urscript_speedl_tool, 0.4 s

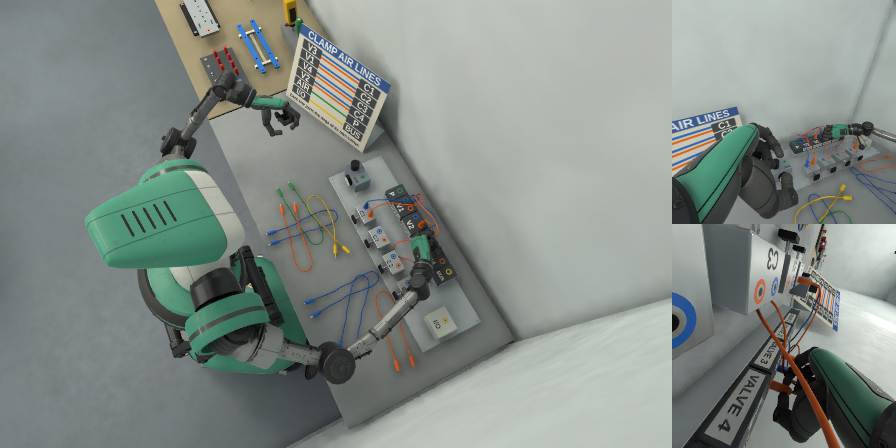R 329 1339 474, 74 41 52, -57 -1 82, 2, tips 17 34 105, 19 59 107, 6 43 68, -10 41 61, -22 40 54. L -141 1101 725, 38 71 -60, -92 21 -34, 13, tips 17 -27 107, 18 -66 108, 6 -43 75, -10 -40 66, -22 -39 60. Base. Camera 1425, 0 93 37, 100 0 0

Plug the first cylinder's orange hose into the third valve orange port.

speedl(in_tool([0.000, 0.000, 0.000, 0.00, 0.00, 0.00]), a=5) # right
rq_move(214) # right
set_thumb([-0.001, -0.007, -0.002]) # right
set_index([-0.004, 0.013, 0.001]) # right
set_middle([0.000, 0.005, 0.008]) # right
set_ring([0.000, 0.000, 0.001]) # right
set_little([0.001, 0.001, 0.005]) # right
speedl(in_tool([0.000, 0.000, 0.000, 0.00, 0.00, 0.00]), a=5) # left
rq_move(222) # left
set_thumb([0.000, 0.000, 0.000]) # left
set_index([0.000, 0.000, 0.000]) # left
set_middle([0.000, 0.000, 0.000]) # left
set_ring([0.000, 0.000, 0.000]) # left
set_little([0.000, 0.000, 0.000]) # left
set_base([0.000, 0.000, 0.000])
